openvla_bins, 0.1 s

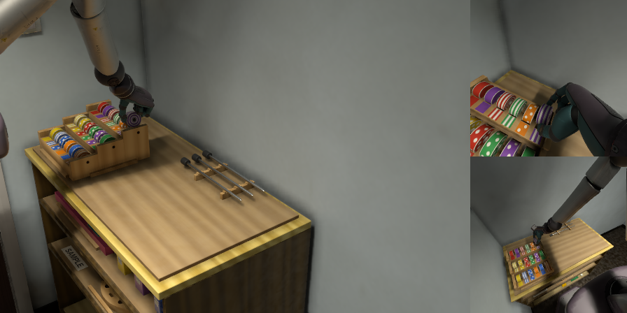R -300 -119 1615, -27 68 68, 75 -29 59, 27, tips 16 17 124, 15 74 125, 7 44 66, -10 41 59, -22 40 54. Base. Camera 784, 0 -89 -46

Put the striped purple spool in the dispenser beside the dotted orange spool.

127 130 130 127 128 127 31 128 128 128 128 128 128 128 128 128 128 128 128 128 128 128 128 128 128
